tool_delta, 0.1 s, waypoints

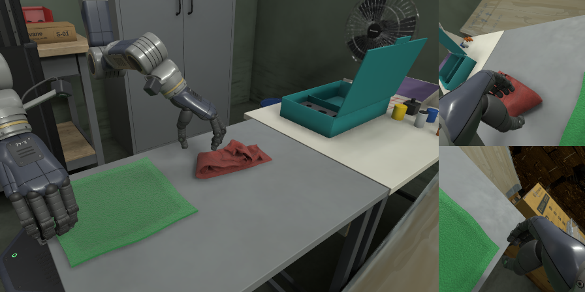R -244 349 376, -1 100 0, 77 1 -64, 30, tips 15 24 124, 21 69 125, 4 69 125, -12 70 122, -28 72 109. L -36 369 658, 0 100 0, -100 0 0, 54, tips 15 -12 125, 21 -81 125, 4 -82 125, -13 -82 121, -28 -84 109. Base. Camera 1262, 2 49 87, 100 -3 0

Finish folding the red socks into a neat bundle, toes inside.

R501500500500500500499t500500500i500500499m500500500r500501500l500500500 L500494528500500500488t501487499i500507500m500503500r500504500l500504500 B500500500
